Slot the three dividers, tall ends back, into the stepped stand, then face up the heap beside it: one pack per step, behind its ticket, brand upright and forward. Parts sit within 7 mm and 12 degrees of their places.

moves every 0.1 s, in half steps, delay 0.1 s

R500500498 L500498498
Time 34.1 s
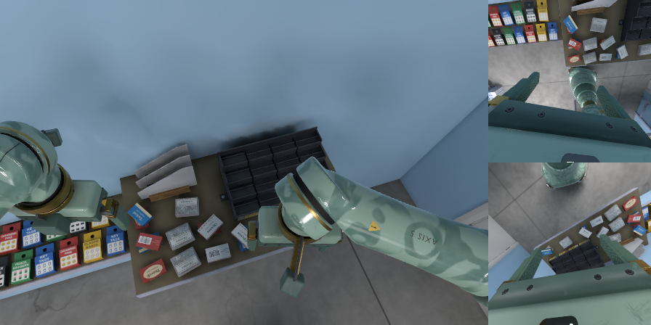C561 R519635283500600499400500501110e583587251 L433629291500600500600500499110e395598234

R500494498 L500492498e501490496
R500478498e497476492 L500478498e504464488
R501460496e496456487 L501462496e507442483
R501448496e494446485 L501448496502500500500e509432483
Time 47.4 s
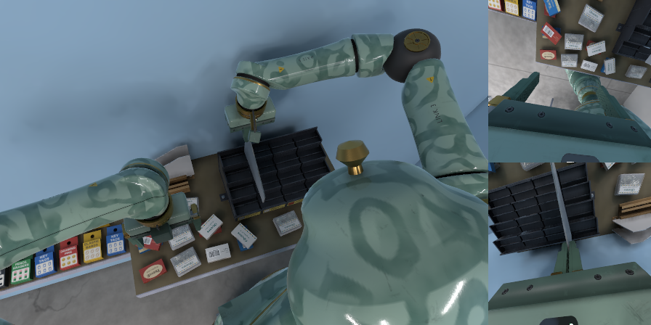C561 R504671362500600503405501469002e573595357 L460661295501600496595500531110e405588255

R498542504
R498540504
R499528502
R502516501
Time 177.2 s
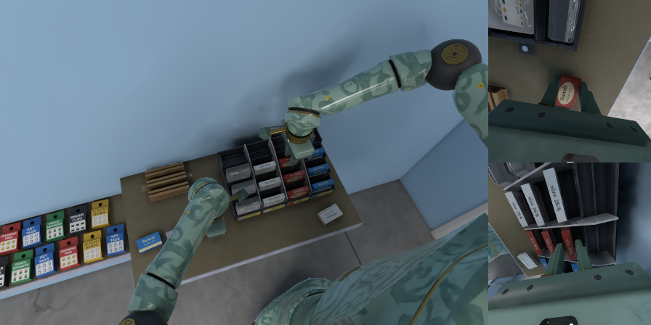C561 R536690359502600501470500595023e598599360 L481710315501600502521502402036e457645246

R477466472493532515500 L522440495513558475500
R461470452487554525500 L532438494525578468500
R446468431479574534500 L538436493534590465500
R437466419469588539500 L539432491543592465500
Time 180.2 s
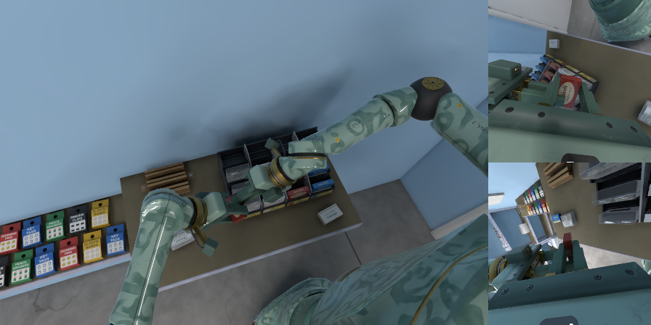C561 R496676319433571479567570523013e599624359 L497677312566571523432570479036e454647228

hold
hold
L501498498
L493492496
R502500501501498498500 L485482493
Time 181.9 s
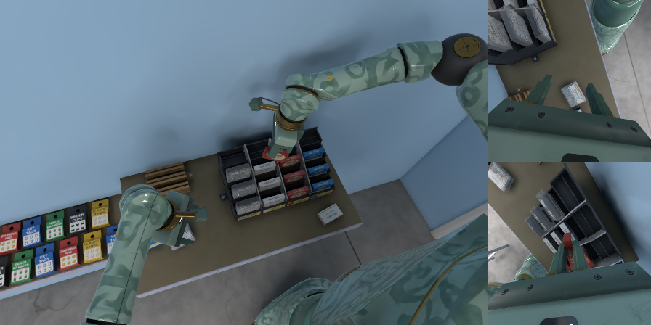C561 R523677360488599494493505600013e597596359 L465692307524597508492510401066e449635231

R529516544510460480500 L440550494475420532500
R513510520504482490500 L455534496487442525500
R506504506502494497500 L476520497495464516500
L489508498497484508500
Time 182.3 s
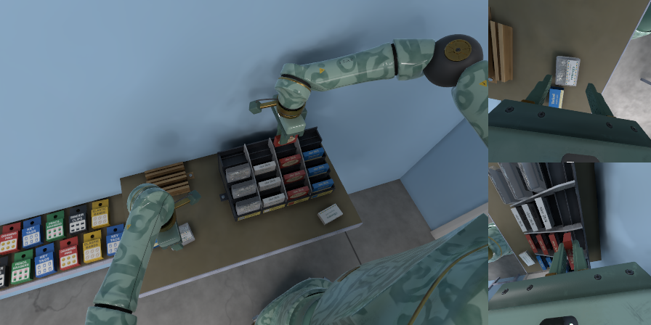C561 R529680369500600498469502595013e595597358 L454702306501600500542499409066e450636235

R501500498 L498502499
hold
L503500499500500500500
hold
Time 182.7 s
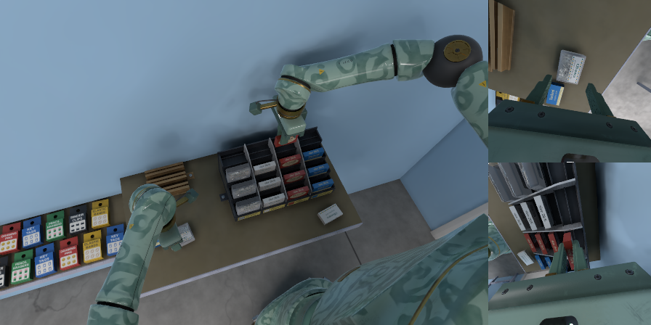C561 R529680369501600499469501595013e594597358 L453703305500600499546499411066e450636235

hold
R503502499 L500506500502500501500
R506506501 L500520500504498500500
R506516501503502499500 L500538500
R504528500 L500552500
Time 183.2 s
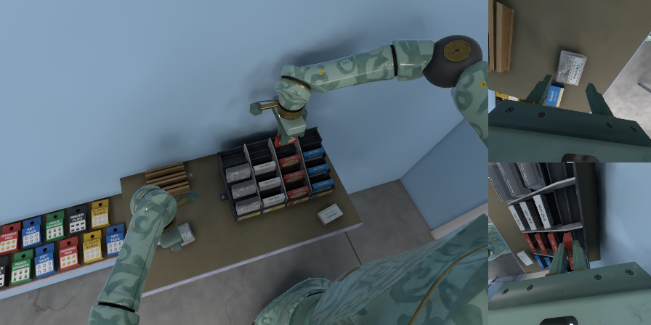C561 R529681369500600499469501595013e595598358 L453706305499600501547501411066e450638235

R503534499 L500548500502500501500
R502536501 L500536500
R500528500 L500520500
R500518500
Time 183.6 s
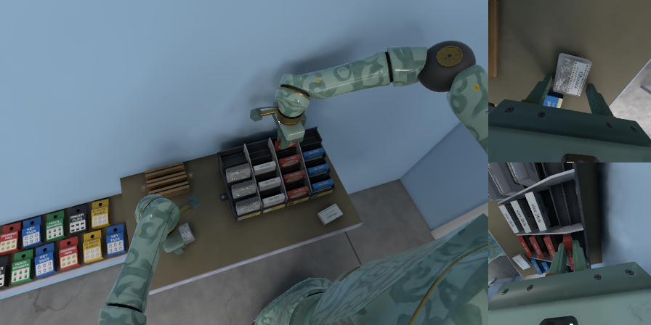C561 R530689369501600500469500595013e594602358 L453715306499600501547501412066e452642235

L501500498
hold
hold
R503504499500500500510 L500500500500500500483
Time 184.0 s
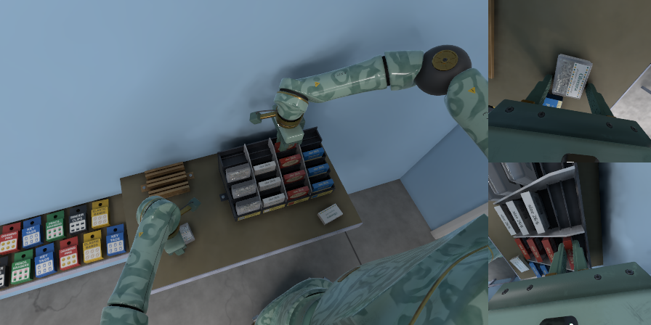C561 R530690369501600500469500595013e593603358 L453715305499600501547502412066e452642235

hold
R501502498
hold
hold
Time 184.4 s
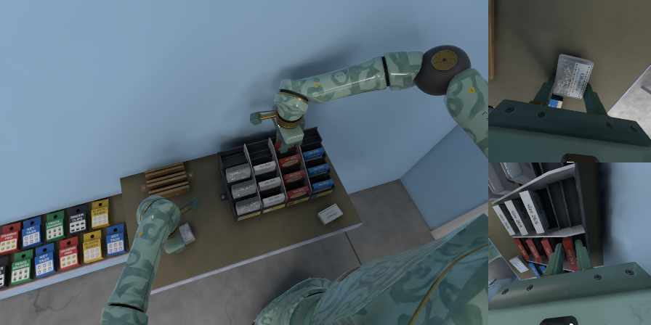C561 R530690369501600500469500595023e593603358 L453716306499600501547502412052e452642235

R500490500 L501492498500500500496
R500480500 L501480498
R501468498 L509464501500492496500
R500456496499504502517 L521448504502480489500
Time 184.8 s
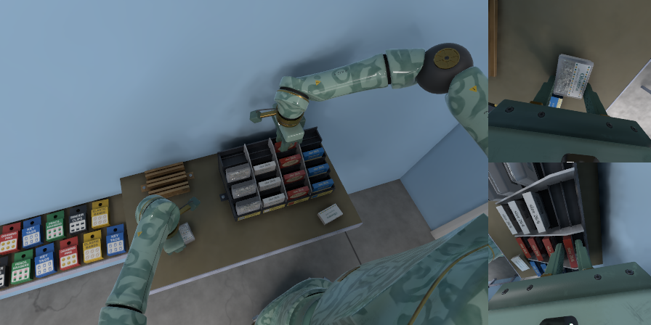C561 R530687369501600500469500595023e594601358 L453712306500600502549501413052e451640235

R491458480495518508500 L546440505503460476500
R480470460492536516500 L575436509503438462500
R467476435484558525500 L594434511498422450500
R457476414476578535500e534502514 L605430513492414441500
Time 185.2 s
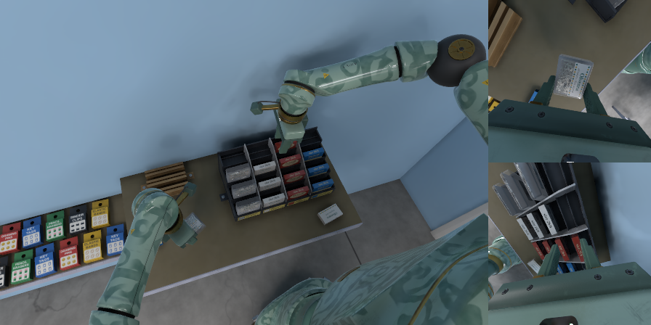C561 R525680361489599495494504600040e599598360 L467699308522597508579487439052e449636232

R452474402466588535500 L606428514484414438500
R450470398457592535500 L605428513476418436500
R450470398448590534500 L596432512472428438500
R448470397441586534500e520556510 L585438511470438442500
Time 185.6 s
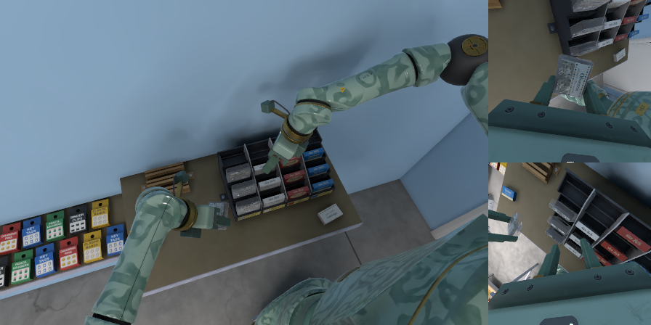C561 R515674340459590485551536578040e605601362 L489684311554582518584446495052e448634230

R451470404439576530500e516574508 L565452510476454455500
R459472418443564523500 L539472505485474474500
R470482442454544516500 L518490502493490489500
R482490465473524509500
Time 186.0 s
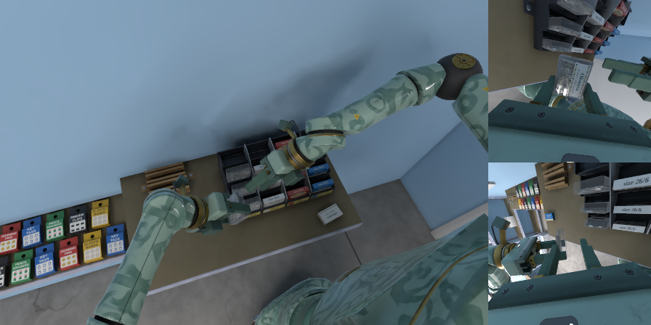C561 R506669323436574478568568529040e607614363 L498678312566572522569430521052e448634229

R492496486488510504500 L501500498499500497500
R499498494496504502500 L500498500
hold
hold
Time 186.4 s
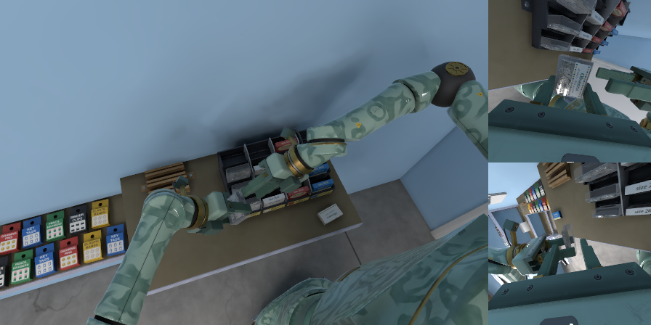C561 R505668321433571477568570522040e607617363 L498678312567571522568429521052e448634229

hold
R504500498 L502500497 B501500500
R509500494 L509500494 B504502500
R512498491 L514500490 B507503500
R515500488 L515500488 B510504500
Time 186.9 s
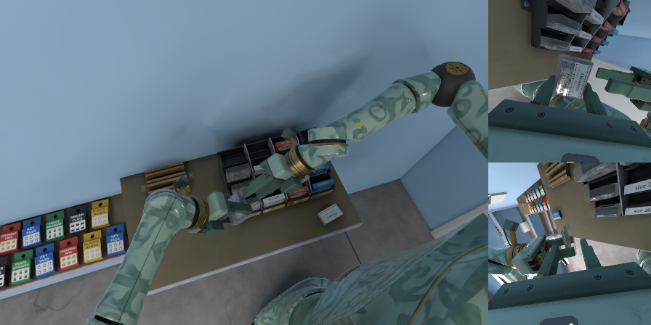C561 R506668321433571477568570522040e607617364 L498678312567571522568430521052e447634229

R517500487 L517500487 B511504500
R519500488 L520498487 B510504500
R515498491 L516498489 B508504500
R511498490 L510498492 B506503500
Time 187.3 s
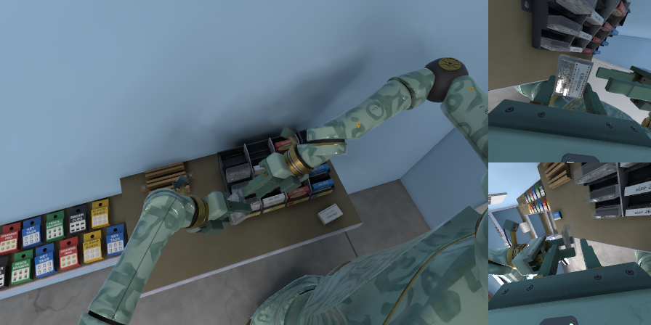C561 R505668321434571477568570522040e605618367 L498678312567571522568430521052e443634230

hold
L501500498
hold
hold
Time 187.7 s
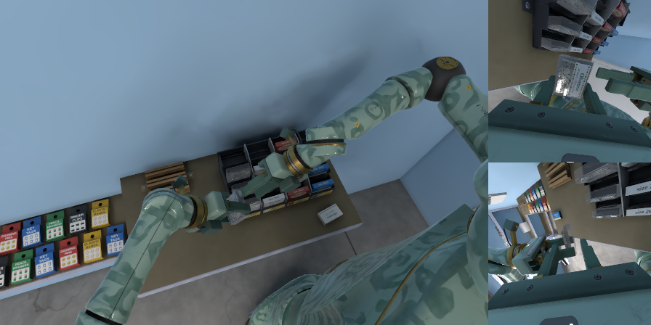C561 R505668321434571477568570522040e605618367 L498678312567571522568430521052e443634231

hold
hold
hold
hold
R494506499498502499500
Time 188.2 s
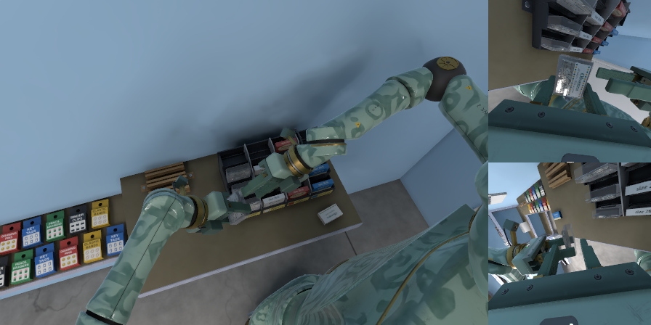C561 R505668321434571477568570522040e605618367 L498678312567571522568430521052e443634231

R484512499497504498500
R476522497497504498500
R471528494497504498500
R474526493
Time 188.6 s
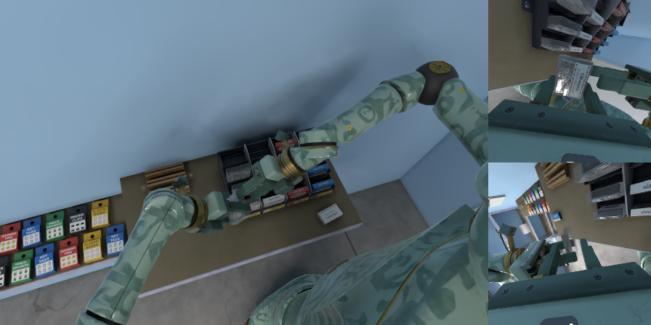C561 R500673320434572477569570518040e600621366 L498678312567571522568430521052e443634231

R483518494
hold
R498502499500500500479
hold
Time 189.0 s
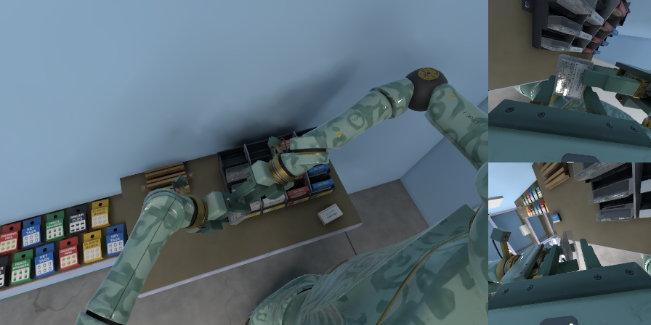C561 R498675320434572477570569518025e598623365 L498678312567571522568430521052e443634231

hold
hold
L500498500500500500517
R503498499500500500496
hold
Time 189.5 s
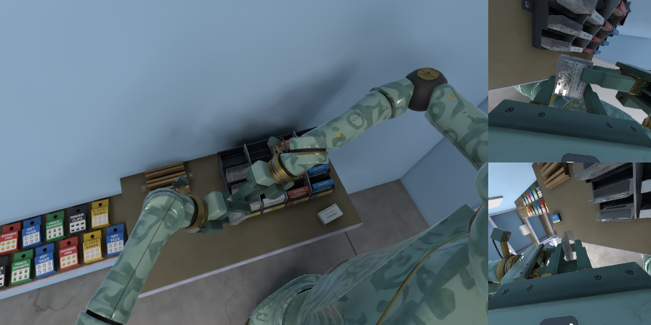C561 R498675320434572477570569518021e598623365 L498678312567571522568430521068e443634231

hold
L501498498
L493492496
R500500500 L485482493
